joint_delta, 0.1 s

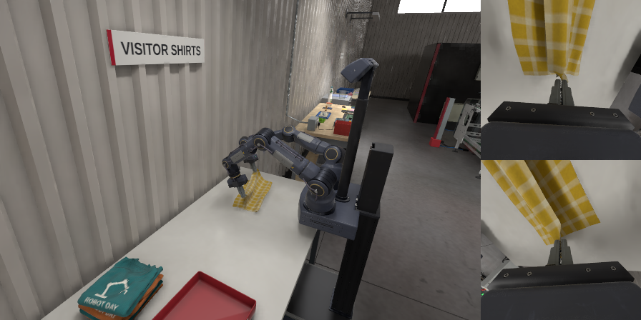R joints 14 76 38 44 -57 98 -53, 578 -219 102, -39 -7 -92, 88 -32 -35, 2. L joints -9 64 -7 69 -7 72 -68, 503 119 93, -40 -7 -91, -90 -15 41, 2. Torso joints 590. Base. Camera -64 1339 889, 40 -83 -39, -89 -45 4

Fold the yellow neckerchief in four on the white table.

R517472507555503478510499 L490477499525497491508498
